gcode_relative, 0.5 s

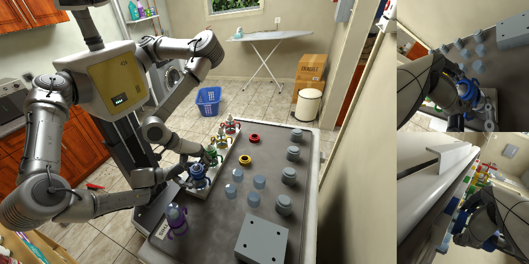R 512 -73 52, 94 16 -29, -17 99 0, 50, tips 13 18 134, 25 85 135, 7 85 135, -11 85 131. L 520 -74 128, 0 0 -100, -78 -63 0, 45, tips 14 -21 134, 26 -81 136, 7 -83 135, -12 -75 132. Base. Camera 860 -409 658, -53 60 -60, 81 56 -16

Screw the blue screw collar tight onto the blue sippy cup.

T1 G91 G1 X0.3 Y-0.1 Z-0.2 A0.0 B0.0 C0.0 S35.7
T2 G91 G1 X-0.2 Y0.2 Z16.6 A0.0 B0.0 C0.0 S30.2
T2 M100 (thumb) 0.0 0.9 1.0
